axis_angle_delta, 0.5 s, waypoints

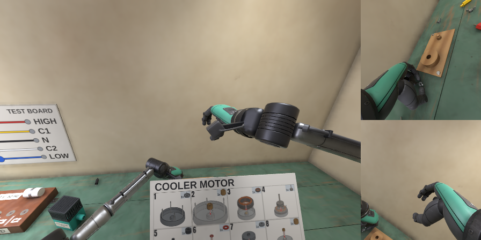R 518 -145 1178, 57 11 -82, 80 14 58, 43, tips 15 18 124, 24 75 125, 6 75 125, -10 40 66, -21 39 59. L 615 -34 815, -1 0 -100, -75 66 0, 9, tips 17 -29 106, 18 -64 107, 6 -43 74, -10 -40 66, -22 -39 59. Base. Camera 136 -9 1368, 93 -9 -37, -9 -100 1

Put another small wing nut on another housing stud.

right position: 0.0 0.0 0.0; gripper: 4.3; thumb: 0.0 0.0 0.0; index: 0.0 0.0 0.0; middle: 0.0 0.0 0.0; ring: 0.0 0.0 -0.1; little: 0.0 0.0 0.0
left position: 0.0 0.0 0.0; rotation: 0.68 0.74 0.03 0.2; gripper: 0.0; thumb: 0.0 -0.5 0.0; index: 0.0 0.8 0.1; middle: 0.0 0.0 0.0; ring: 0.0 0.0 0.0; little: 0.1 0.0 0.0
base: 0.0 0.0 0.0
